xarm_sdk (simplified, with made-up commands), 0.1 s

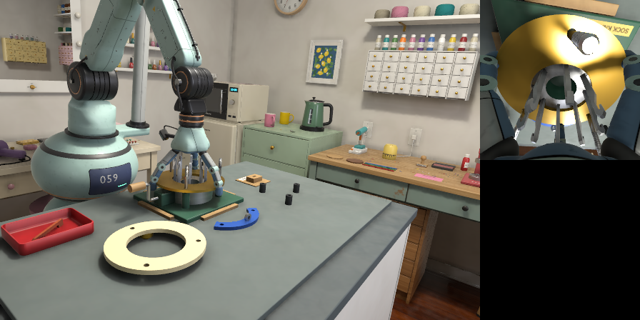R 451 -2 56, 0 0 -100, 39 92 0, 142, tips 0 -91 140, 80 46 139, -79 45 140. Base. Camera 1036 -553 334, -59 76 -25, 78 63 7
arm.set_servo_cartesian([451.2, -1.7, 55.8, 179.9, 0.2, 157.2])
arm.set_gripper_position(850)
arm.move_thumb(0.0, -90.9, 139.8)
arm.move_index(80.3, 45.8, 139.0)
arm.move_middle(-78.6, 45.2, 139.6)
base.move(0.0, 0.0, 0.0)

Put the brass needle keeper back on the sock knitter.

arm.set_servo_cartesian([451.1, -1.7, 54.3, 179.8, 0.2, 157.2])
arm.move_thumb(2.0, -56.8, 148.9)
arm.move_index(22.8, 13.8, 147.0)
arm.move_middle(-24.6, 19.6, 147.6)
base.move(-0.1, 0.0, 0.0)
